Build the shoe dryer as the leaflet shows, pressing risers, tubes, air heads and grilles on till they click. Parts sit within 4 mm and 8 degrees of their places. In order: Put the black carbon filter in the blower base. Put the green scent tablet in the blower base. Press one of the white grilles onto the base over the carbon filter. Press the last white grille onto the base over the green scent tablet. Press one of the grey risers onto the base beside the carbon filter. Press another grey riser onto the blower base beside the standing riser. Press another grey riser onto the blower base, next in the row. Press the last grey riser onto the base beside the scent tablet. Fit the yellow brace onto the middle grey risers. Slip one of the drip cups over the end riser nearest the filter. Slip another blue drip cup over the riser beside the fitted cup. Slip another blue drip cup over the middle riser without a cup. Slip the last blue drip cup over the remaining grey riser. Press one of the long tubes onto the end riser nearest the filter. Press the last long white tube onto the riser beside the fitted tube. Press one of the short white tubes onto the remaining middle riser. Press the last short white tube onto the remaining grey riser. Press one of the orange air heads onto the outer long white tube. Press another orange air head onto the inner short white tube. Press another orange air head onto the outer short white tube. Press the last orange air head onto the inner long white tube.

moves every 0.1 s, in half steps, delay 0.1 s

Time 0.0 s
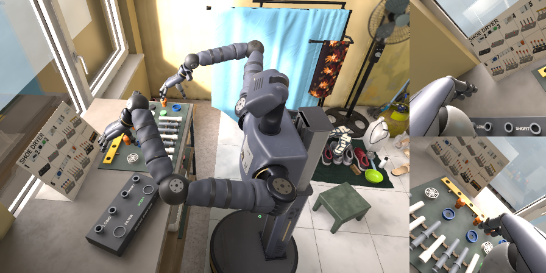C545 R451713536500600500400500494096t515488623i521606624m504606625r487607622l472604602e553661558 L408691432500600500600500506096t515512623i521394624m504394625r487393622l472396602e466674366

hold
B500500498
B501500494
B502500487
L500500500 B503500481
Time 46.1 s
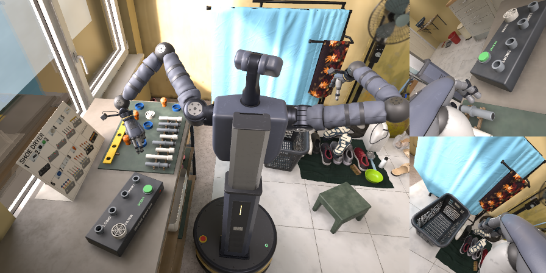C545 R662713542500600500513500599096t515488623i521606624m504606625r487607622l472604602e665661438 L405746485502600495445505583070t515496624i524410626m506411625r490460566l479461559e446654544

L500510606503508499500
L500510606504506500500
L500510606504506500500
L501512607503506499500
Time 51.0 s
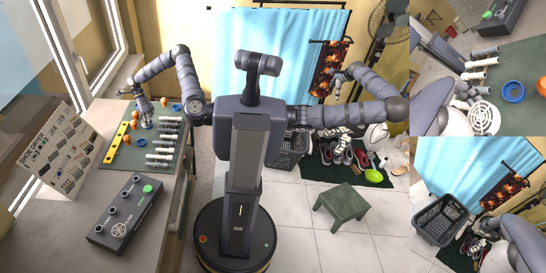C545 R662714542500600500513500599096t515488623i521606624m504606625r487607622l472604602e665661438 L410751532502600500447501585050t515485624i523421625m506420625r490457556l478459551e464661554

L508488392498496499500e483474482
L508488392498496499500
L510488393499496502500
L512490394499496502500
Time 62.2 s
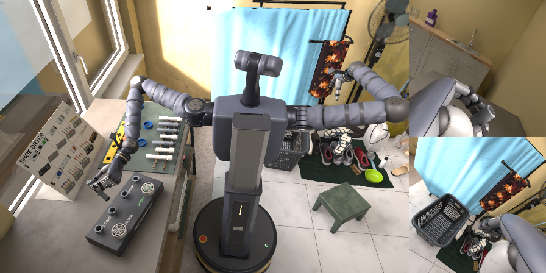C545 R662714542500600500513500599096t515488623i521606624m504606625r487607622l472604602e665662438 L378726408417529453456518588016t515469624i523438625m506438625r490458556l478458551e414687527

L517496405501492536500
L517504412502492534500
L515514422503494530500
L511526445502496520500
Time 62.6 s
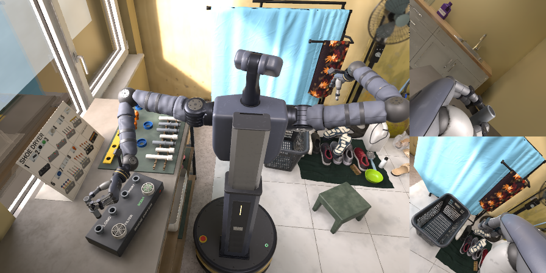C545 R662713542500600500513500599096t515488623i521606624m504606625r487607622l472604602e665661438 L381725388415506448448504585016t515469624i523438625m506438625r490458556l478458551e403690506

L505532470500496512500
L502522489
hold
hold
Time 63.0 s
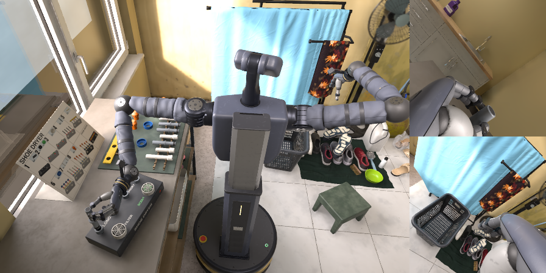C545 R662713542500600500513500599096t515488623i521606624m504606625r487607622l472604602e665661438 L383730382416500446446500584016t515469624i523438625m506438625r490458556l478458551e400693495

hold
hold
L501502498
L503506499
L502510501
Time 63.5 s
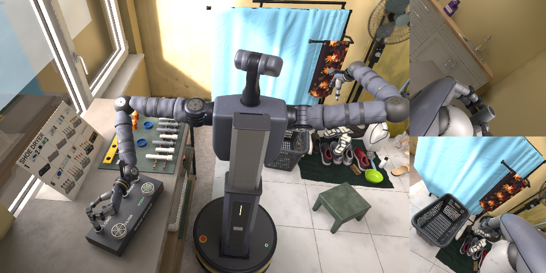C545 R662713542500600500513500599096t515488623i521606624m504606625r487607622l472604602e665661438 L383730382416500446446500584016t515469624i523438625m506438625r490458556l478458551e400693495

L502512501
L502512501
L500512500
L500512500
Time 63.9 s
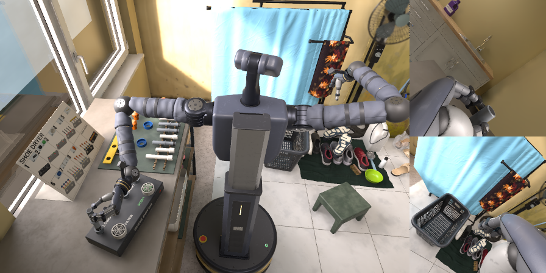C545 R662713542500600500513500599096t515488623i521606624m504606625r487607622l472604602e665661438 L383732382416500446446500584016t515469624i523438625m506438625r490458556l478458551e400693494

L500510500
L498510499501500498500
hold
L500502500
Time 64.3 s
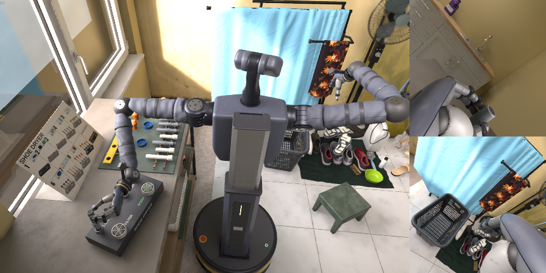C545 R662713542500600500513500599096t515488623i521606624m504606625r487607622l472604602e665661438 L383734382416500446446500584016t515469624i523438625m506438625r490458556l478458551e400693493

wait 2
L500502500t504466484i498517493m499518490r500499500
L500506500t506458477i497522491m499523488
L500510500t506457476i497522490m499523487
L500512500t506456476i496523490m499524487
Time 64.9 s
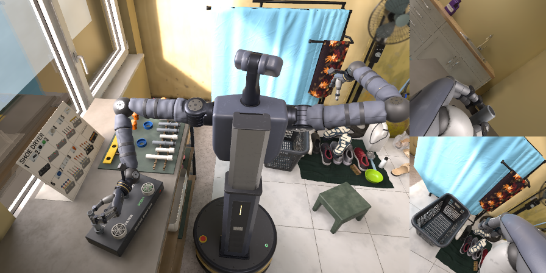C545 R662713542500600500513500599096t515488623i521606624m504606625r487607622l472604602e665661438 L383735382416501446446500584015t515468623i524438625m505438625r490457556l478458551e400693492

L500512500
L500512500
L500512500
L502518501
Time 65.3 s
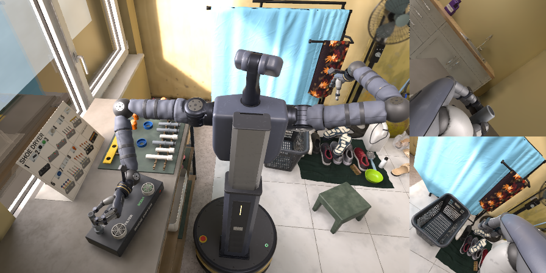C545 R662714542500600500513500599096t515488623i521606624m504606625r487607622l472604602e665661438 L383737382416500446446501584015t515468624i519438625m506438625r490457556l478458551e399694491

L499522502
L498524503
L498528503
L496532502
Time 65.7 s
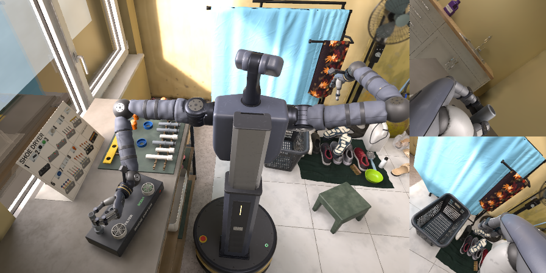C545 R663714543500600500513500599096t515488623i521606624m504606625r487607622l472604602e665661438 L383738382416499446446502584015t517468624i519438625m506438625r490457556l478458551e399694489

L496536502t504456475i501524490m498523488
L496538502
L495540504
L496538502
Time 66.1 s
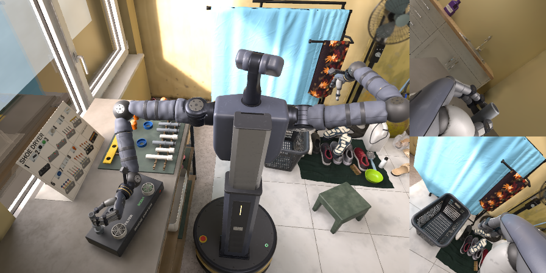C545 R663714543500600500513500599096t515488623i521606624m504606625r487607622l472604602e665661438 L383740381416498446446502584014t524468624i530439625m510439625r490457556l478458551e399695488

L496538502t498456474i490522490
L496536502
hold
Li497525489
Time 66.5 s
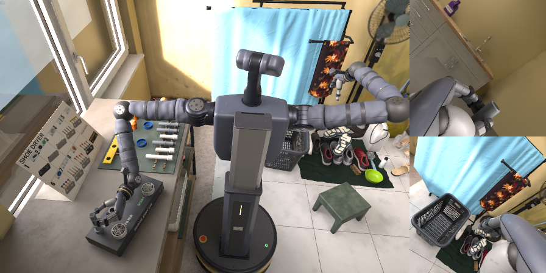C545 R663714543500600500513500599096t515488623i521606624m504606625r487607622l472604602e665661438 L384740381416498446446502584014t525467623i522437625m509438625r490457556l478458551e399695487

hold
L495528504507500497500
L500514500504500500500
L503504499502500501500
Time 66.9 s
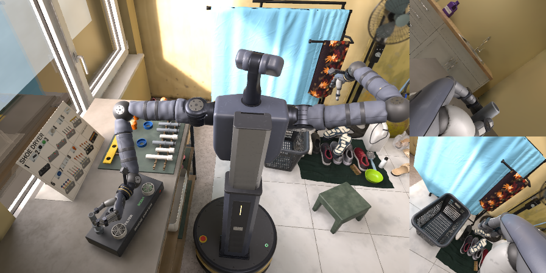C545 R663714543500600500513500599096t515488623i521606624m504606625r487607622l472604602e665661438 L383740381416498446446503584014t524467623i518438625m508438625r490457556l478458551e399695487

L503502499
hold
L503504499
hold
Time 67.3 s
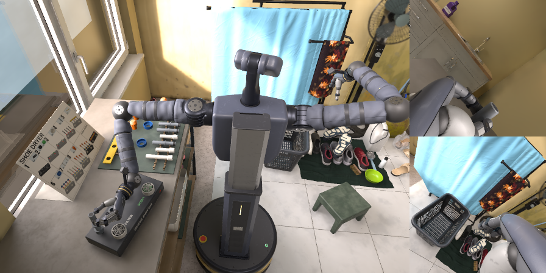C545 R662713542500600500513500599096t515488623i521606624m504606625r487607622l472604602e665661438 L383739381415498447447503584014t523467623i518438625m507438625r490457556l478458551e399695488

L503506499504500500500
L500506500510500499500
L499510502511498497500
L499516502
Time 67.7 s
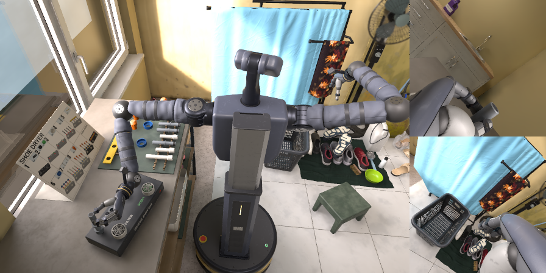C545 R662713542500600500513500599096t515488623i521606624m504606625r487607622l472604602e665661438 L383739381415500447447501585014t523468624i518438625m507438625r490457556l478458551e399695488

L500520500
L500524500
L500530500507500500500
L500534500
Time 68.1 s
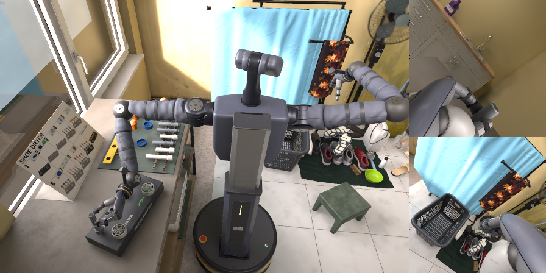C545 R662714543500600500513500599096t515488623i521606624m504606625r487607622l472604602e665661438 L383740381416499446446501584014t523468623i518438625m508438625r490457556l478458551e399695488

L499538502
L499542502
L499546502
L499550502
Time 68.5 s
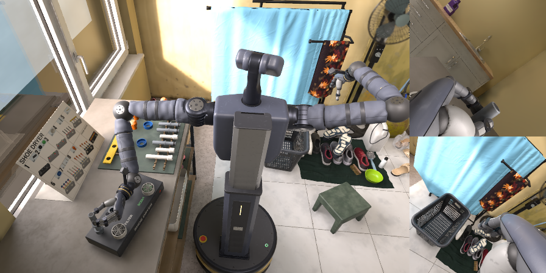C545 R663714543500600500513500599096t515488623i521606624m504606625r487607622l472604602e665661438 L383740381415498447447502585014t525468623i518438625m508438625r490457556l478458551e399695487

L499554502
L499552502
hold
hold
